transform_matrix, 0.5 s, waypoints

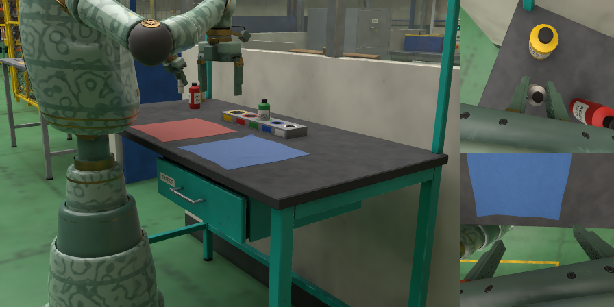R 385 -247 1060, 1 0 -100, 70 -71 1, 110. L 280 707 959, 38 28 -88, 61 -80 0, 26. Base. Camera 297 -1559 1242, 8 96 -26, 100 -9 0
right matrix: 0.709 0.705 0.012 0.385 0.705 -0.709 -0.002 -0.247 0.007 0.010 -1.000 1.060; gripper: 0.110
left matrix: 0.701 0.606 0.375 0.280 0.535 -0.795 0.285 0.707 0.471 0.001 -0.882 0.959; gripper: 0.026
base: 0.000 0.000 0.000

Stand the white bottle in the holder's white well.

right matrix: 0.709 0.705 0.012 0.385 0.705 -0.709 -0.001 -0.248 0.008 0.010 -1.000 1.059
left matrix: 0.732 0.559 0.390 0.320 0.497 -0.829 0.256 0.636 0.467 0.006 -0.884 1.042; gripper: 0.021
